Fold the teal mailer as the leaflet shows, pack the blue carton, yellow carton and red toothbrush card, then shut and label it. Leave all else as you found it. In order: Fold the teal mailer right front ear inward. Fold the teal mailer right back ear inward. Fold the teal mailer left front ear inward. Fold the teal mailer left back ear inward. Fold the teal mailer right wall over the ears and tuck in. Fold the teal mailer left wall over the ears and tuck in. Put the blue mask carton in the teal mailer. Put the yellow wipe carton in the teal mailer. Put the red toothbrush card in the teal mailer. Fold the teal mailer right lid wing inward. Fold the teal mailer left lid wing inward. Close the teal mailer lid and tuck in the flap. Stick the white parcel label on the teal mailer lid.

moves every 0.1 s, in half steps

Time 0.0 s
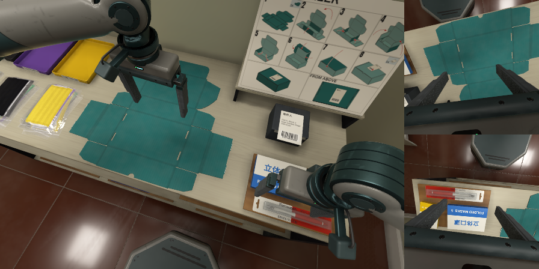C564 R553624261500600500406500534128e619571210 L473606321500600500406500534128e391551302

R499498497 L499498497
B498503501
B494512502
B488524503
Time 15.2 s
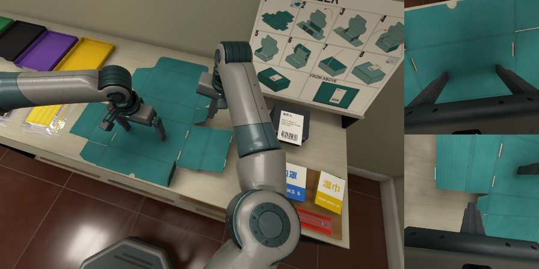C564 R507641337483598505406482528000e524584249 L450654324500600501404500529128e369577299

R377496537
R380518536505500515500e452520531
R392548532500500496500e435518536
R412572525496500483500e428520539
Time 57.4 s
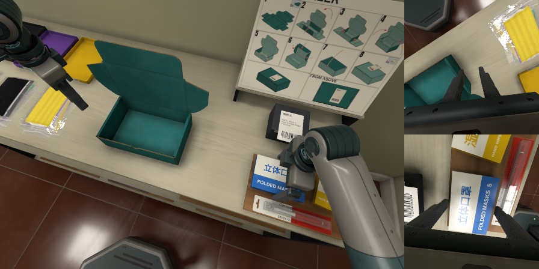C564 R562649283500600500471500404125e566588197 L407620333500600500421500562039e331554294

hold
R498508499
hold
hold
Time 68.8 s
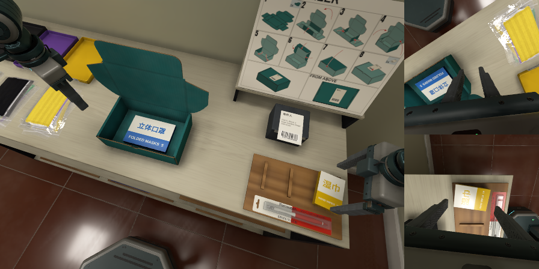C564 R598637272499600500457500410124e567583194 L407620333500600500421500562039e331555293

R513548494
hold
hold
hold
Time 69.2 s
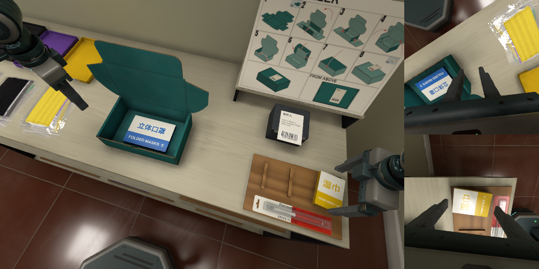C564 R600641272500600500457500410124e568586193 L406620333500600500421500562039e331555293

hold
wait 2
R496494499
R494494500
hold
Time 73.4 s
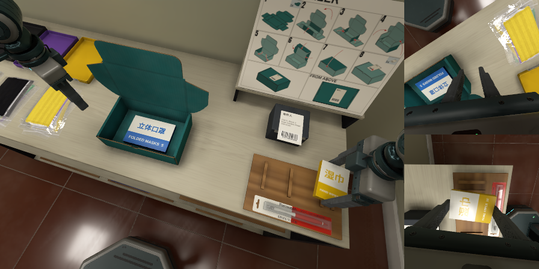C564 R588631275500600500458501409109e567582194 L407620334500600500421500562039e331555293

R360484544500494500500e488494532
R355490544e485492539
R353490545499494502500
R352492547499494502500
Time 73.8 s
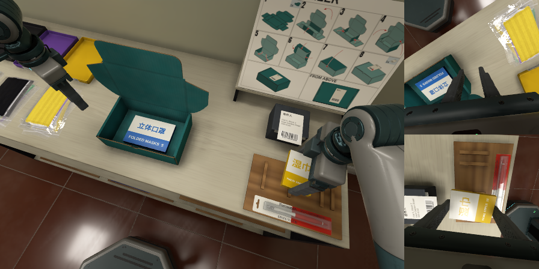C564 R568630282501600500460501408109e565581198 L407620334500600500421500562039e331555293

R352492547499494502500
R352492547
R352492547500494500500e463488571
R353492545
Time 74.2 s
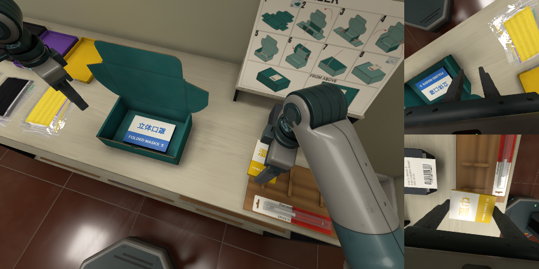C564 R546629290501600500463500407109e561580208 L407620334500600500421500562039e331555293

R353492545499494502500
R353492545499494502500
R353492545
R352494547500494500500
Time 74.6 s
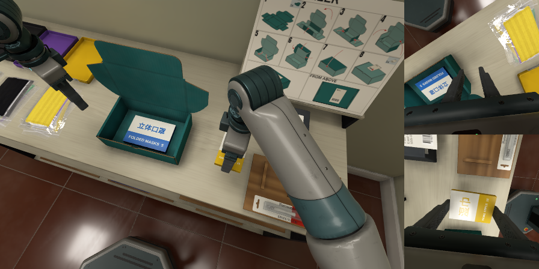C564 R520628298500600500466500406109e554578220 L407620334500600500421500562039e331556293

R352494547e432490586
R354494548502494501500e425488587
R354494548e418488587
R355496551501494503500e413492585
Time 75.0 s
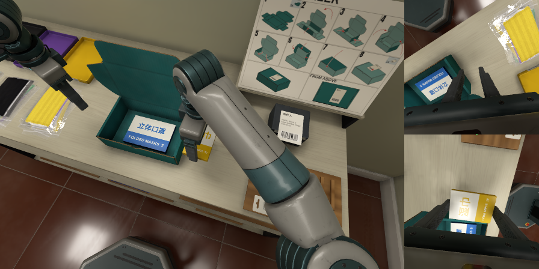C564 R497627306501600500468500405109e543577233 L406620334500600500421500562039e331555293

R354498552
R356498553500496500500
R356498553500496500500
R356498553500496500500
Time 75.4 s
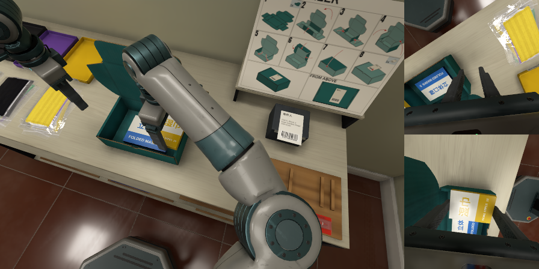C564 R475627315500600499471499404109e527575246 L406620334500600500421500562039e331555293

R356500553502494501500e380494570
R364500550
R401500536
R444498520
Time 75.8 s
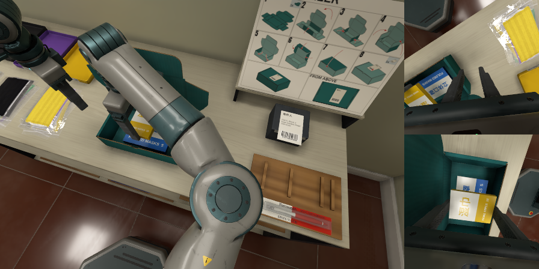C564 R456628321500600499473499404109e509574256 L406620334500600500421500562039e331555293

R478498507
hold
hold
hold
hold
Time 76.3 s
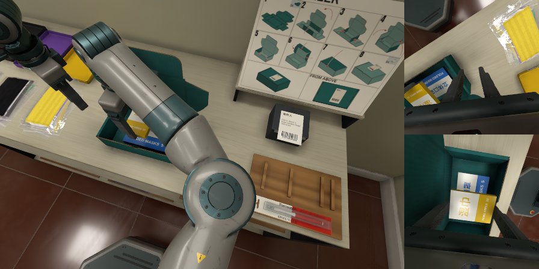C564 R453628323500600500473500404109e507574258 L406620334500600500421500562039e331555293

hold
R504498495
hold
R504498495
hold
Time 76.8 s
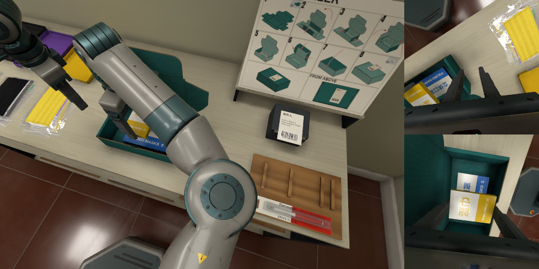C564 R454628322500600500473500404109e507574257 L406620334500600500421500562039e331555293

hold
hold
R502522501
R502548505
R502572505
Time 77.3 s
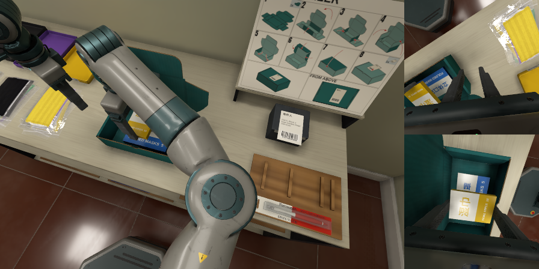C564 R454631323500600500473500404109e507576257 L406620334500600500421500562039e331555293

R501584503
R503584499
R501576496e503542503
R501558496
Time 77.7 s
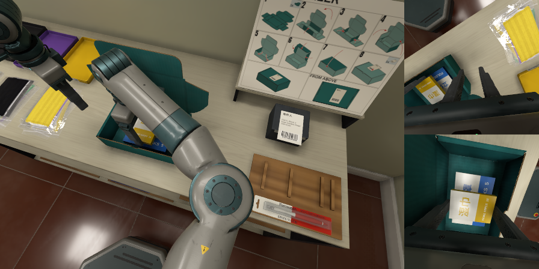C564 R454644323500600500473500404109e508584258 L406620334500600500421500562039e331555293

R501540498
R501522498
R501510498500500500509
hold
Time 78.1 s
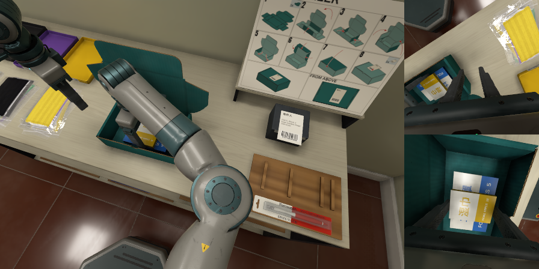C564 R454649323500600500473500404115e509586258 L406620334500600500421500562039e331555293

hold
hold
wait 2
R500450496
R500404494500500500497
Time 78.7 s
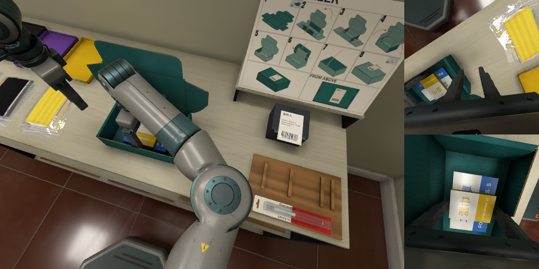C564 R454648323500600500473500404118e509586258 L406620334500600500421500562039e331555293

R503368493
R516366487500500500497e500428489
R550398476e530442477
R591436463500500500497
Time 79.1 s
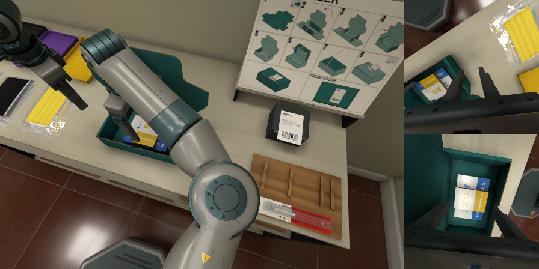C564 R456629322500600500473500404112e509575256 L406620334500600500421500562039e331555293

R622470454
R639488447500500500497
R642494444
R644498441500502500497
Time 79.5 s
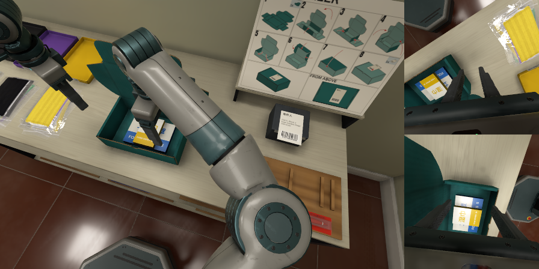C564 R476625315500600501473501404106e526574247 L406620334500600500421500562039e331556293

R641500437e600510422
R639502430498502499497e595508418
R635504424e594512409
R631504417498500499497e588514407
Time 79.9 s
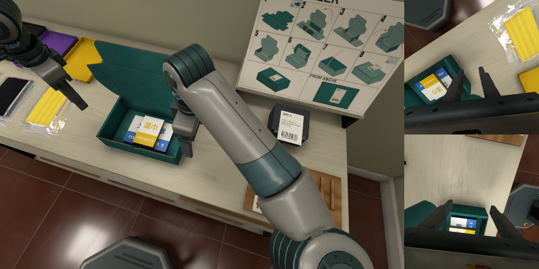C564 R498626305500600501472501404100e542576234 L406620334500600500421500562039e331555293

R629506412e584514401
R628506409498502499497
R626506408
R624506408500502500497
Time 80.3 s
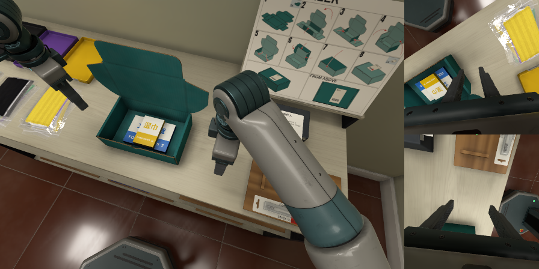C564 R519627292500600500472500404094e556578217 L406620334500600500421500562039e331556293

R624508408
R624508408500500500497
R624506408e547512392
R624506408498502499497
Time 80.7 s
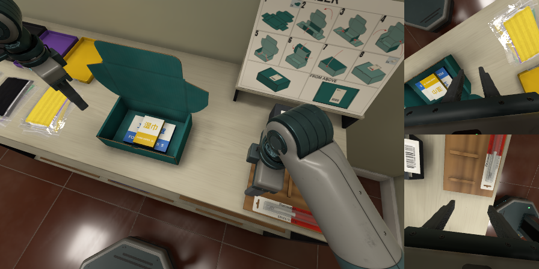C564 R539628277500600501471501404088e565581198 L407620333500600500421500562039e331556293

R624506408
R623508409498502499497
R615512415
R603524423500500500497
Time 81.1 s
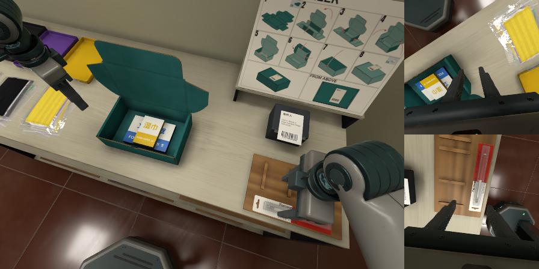C564 R558630264499600500470500404082e571584182 L407620333500600500421500562039e331555293

R576558441
R549588461501500498497
R525578477
R511548489499500497497
